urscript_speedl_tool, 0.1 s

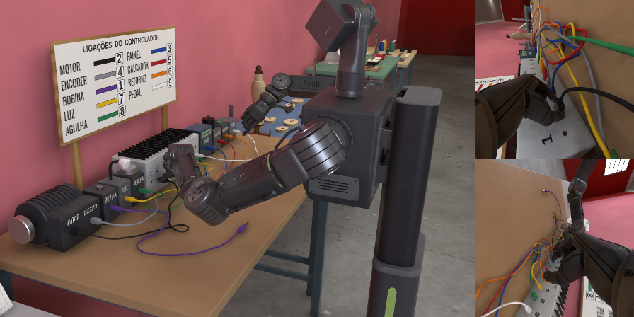R 40 482 1666, -55 81 17, -30 0 -95, 14, tips 12 21 104, 13 58 105, 6 36 62, -8 34 55, -18 33 50. L -226 604 1523, -66 69 29, -38 2 -92, 8, tips 13 -24 104, 14 -53 105, 6 -38 53, -9 -36 47, -18 -36 43. Base. Camera 652, 1 33 94, 100 -2 0

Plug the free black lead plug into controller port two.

speedl(in_tool([0.000, 0.000, 0.000, 0.00, 0.00, 0.00]), a=5) # right
rq_move(210) # right
set_thumb([0.000, 0.000, 0.000]) # right
set_index([0.000, 0.000, 0.000]) # right
set_middle([0.000, 0.000, 0.000]) # right
set_ring([0.000, 0.000, 0.000]) # right
set_little([0.000, 0.000, 0.000]) # right
speedl(in_tool([0.000, 0.000, 0.000, 0.00, 0.00, 0.00]), a=5) # left
rq_move(255) # left
set_thumb([0.000, 0.000, 0.000]) # left
set_index([0.000, 0.000, 0.000]) # left
set_middle([0.000, 0.000, 0.000]) # left
set_ring([0.000, 0.000, 0.000]) # left
set_little([0.000, 0.000, 0.000]) # left
set_base([0.000, 0.000, 0.00])
